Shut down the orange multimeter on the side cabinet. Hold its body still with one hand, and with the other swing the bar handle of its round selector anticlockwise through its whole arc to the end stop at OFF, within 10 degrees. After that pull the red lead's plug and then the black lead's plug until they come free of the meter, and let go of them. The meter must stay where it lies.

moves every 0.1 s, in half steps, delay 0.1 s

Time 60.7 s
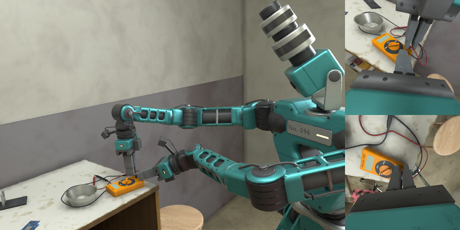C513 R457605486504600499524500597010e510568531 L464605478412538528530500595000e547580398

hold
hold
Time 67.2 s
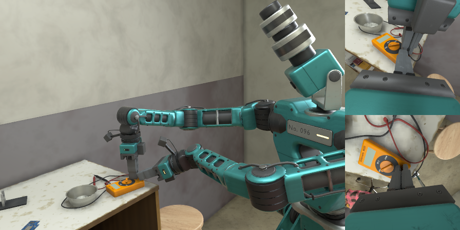C513 R459608483500600500518500598006e511570532 L464605478412538528530500595000e547580398

R496502502499500498500
R496500502498500496500
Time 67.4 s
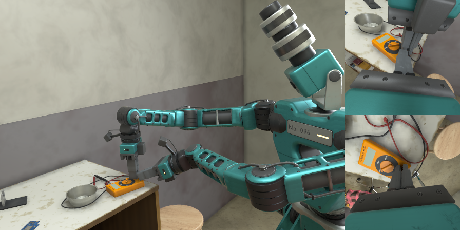C513 R459608483500600500518500598006e511570532 L464605478412538528530500595000e547580398

R496496502500500496500
R496494502499500494500
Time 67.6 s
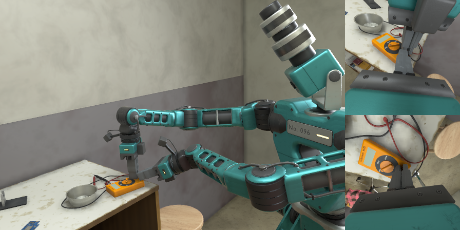C513 R459607483501600500518500598006e511570532 L464605478412538528530500595000e547580398

R498496501499500494500
R500494500
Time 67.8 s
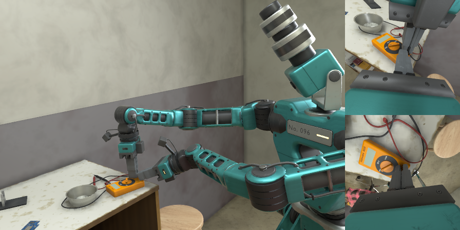C513 R459607483503600500518500598006e511570531 L464605478412538528530500595000e547580398

R497490499
R497490499499500503500
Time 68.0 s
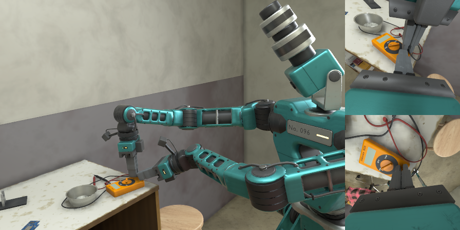C513 R459606483504600500518500598006e510569531 L464605478412538528530500595000e547580398

hold
R498500501500500500500
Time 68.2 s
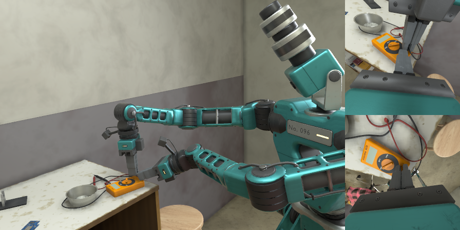C513 R459604483504600499518500598006e510569531 L464605478412538528530500595000e547580398

hold
hold
R496498500
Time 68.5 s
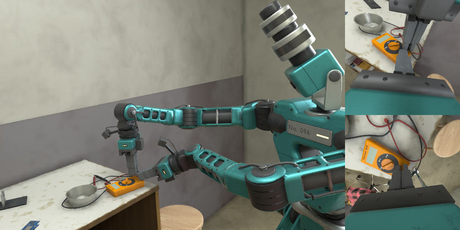C513 R459604483503600499518500598006e510569531 L464605478412538528530500595000e547580398

R488496499500498504500
R474494497501492511500
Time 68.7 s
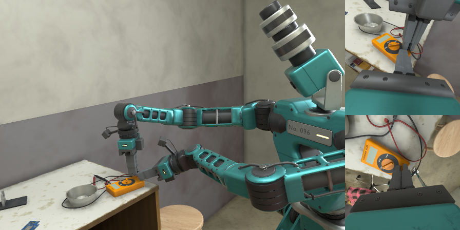C513 R459604483503600499518500598006e510568530 L464605478412538528530500595000e547580398

R460494494500486518500
R448498493500482524500
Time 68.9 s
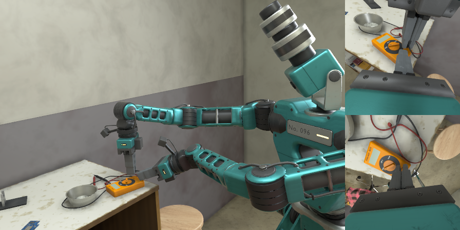C513 R457603483499600499515501599006e510568530 L464605478412538528530500595000e547580398

R439502493502480528500
R437502492501478530500
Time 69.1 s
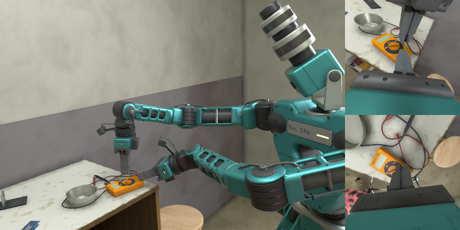C513 R451602482490600499508502600006e509567529 L464605478412538528530500595000e547580398

R438502491500478529500
R441506492501482526500
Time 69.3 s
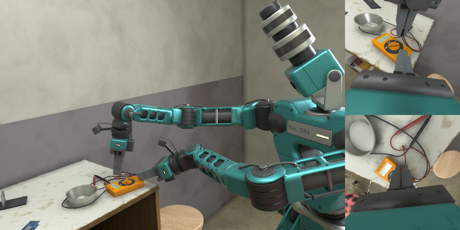C513 R446602481482598499502501600006e509567528 L464605478412538528530500595000e547580398

R447510491499484522500
R457520494499490516500
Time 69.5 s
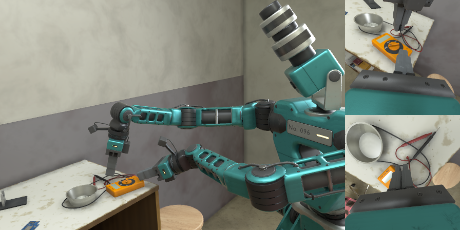C513 R438602480470595497492500600006e509568528 L464605478412538528530500595000e547580398

R467528496500494509500
R474534497
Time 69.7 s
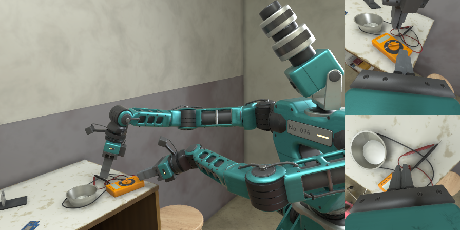C513 R433604479464593495487500599006e509569527 L464605478412538528530500595000e547580398

R479534497
R483528497
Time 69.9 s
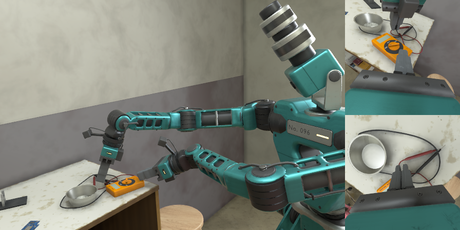C513 R430608479462593495486500599006e508570525 L464605478412538528530500595000e547580398

R488518499500500500510
R496510500500500500509
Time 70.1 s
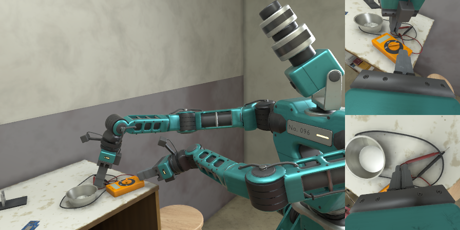C513 R429610478462593495486500599006e508571524 L464605478412538528530500595000e547580398

hold
hold
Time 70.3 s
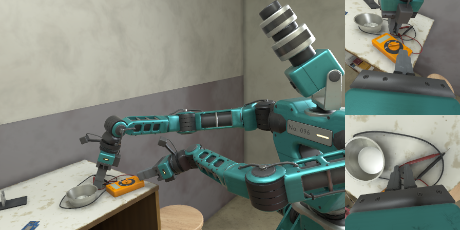C513 R428611478462592495486500599016e508571523 L464605478412538528530500595000e547580398

R498504501
hold
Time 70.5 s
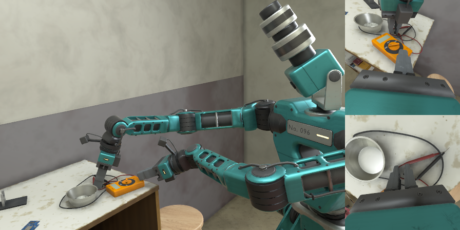C513 R428611478462592495486500599015e508571523 L464605478412538528530500595000e547580398

hold
R498496501 L499516498
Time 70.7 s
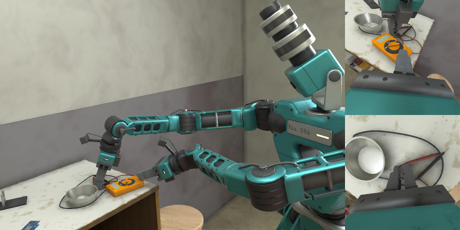C513 R428611478462592495486500599015e508571523 L464605478412538528530500595000e547580398

R498484501 L499508498497498495540
R502464499 L505494497497498495540
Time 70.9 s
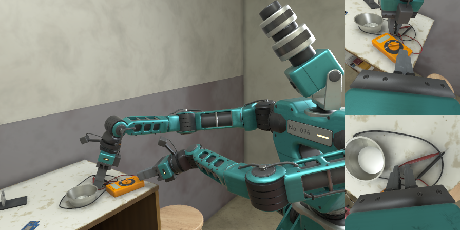C513 R428611478462592495486500599015e508571523 L464605478412539528530500595000e547579398

R507446501498500501540 L517480494500498496540e494474487
R520430504499500503540e505468520 L537468489501500497540e495472469
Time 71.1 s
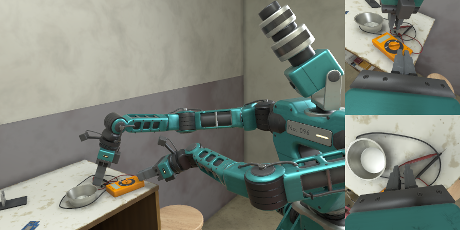C513 R428609478462593495486500599015e508570523 L465605478412540527530500596005e546579398

R532422507497500504540 L556470483499500498540e497480460
R538422506497500504540 L563474479500500500540
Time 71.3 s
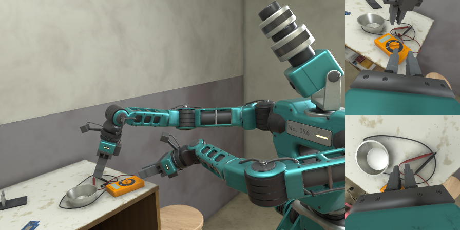C513 R430600479461592494486500599017e508566525 L469601477413541527529500596027e546576395

R536430507497500504540 L561478480500500500540
R527450505497500504540 L548484484500500500540
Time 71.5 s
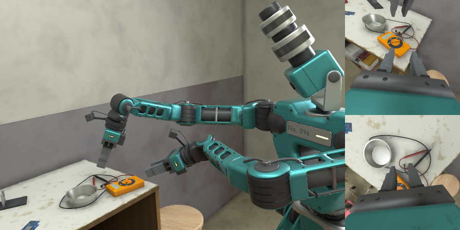C513 R433593479460592493486501599031e509564529 L474598475413541527529500596041e546574390

R515470504499500503540 L530490493500500500540
R507488501500500500540 L512496497
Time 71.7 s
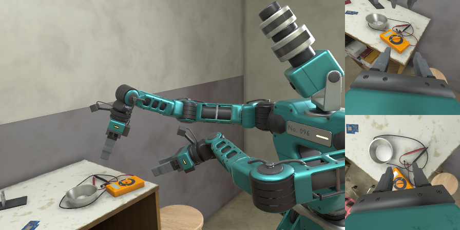C513 R438585480458591492486502599053e510562531 L482596473413541527530500596063e546574386

L504500498
hold
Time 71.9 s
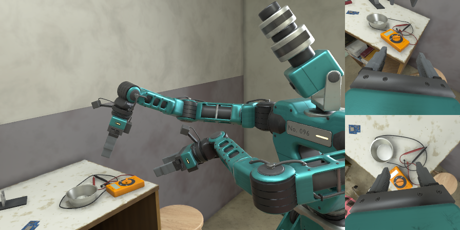C513 R439583480458590492486502599071e511561532 L483595473413541527529499596081e546574386

hold
hold
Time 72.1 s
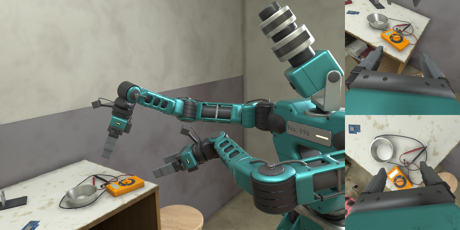C513 R439583480458591492486502599089e511561532 L483595472413541527529499596094e546574385

hold
R500500500
hold
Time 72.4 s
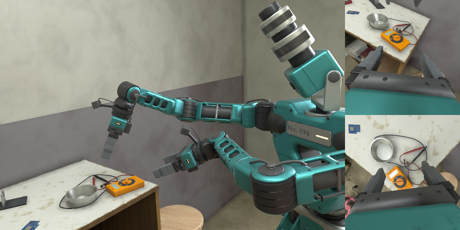C513 R439583480458591492486502599093e511561532 L483595472413541527529500596094e546574385

R502498499
hold
R500500500
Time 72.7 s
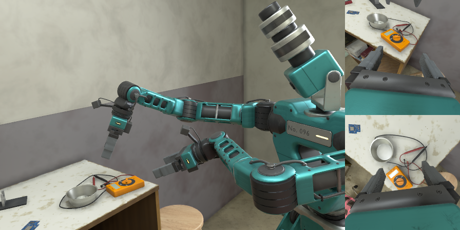C513 R439583480458591492486502599093e511561532 L483595472413541527529500596094e546574385

hold
hold
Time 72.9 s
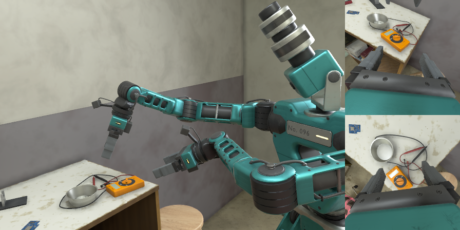C513 R439583480458591492486502599093e511561532 L483595472413541527529500596094e546574385

hold
hold
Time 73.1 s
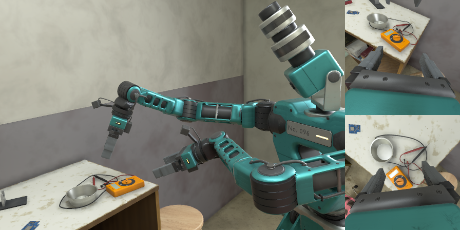C513 R439583480458591492486502599093e511561532 L483595472413541527529499596094e546574385

hold
hold
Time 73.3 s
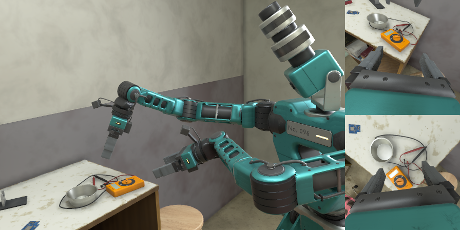C513 R439583480458591492486502599093e511561532 L483595472413541527529499596094e546574385

hold
hold
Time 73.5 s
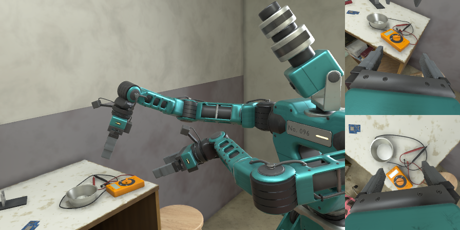C513 R439583480458591492486502599093e511561532 L483595472413541527529499596094e546574385

done
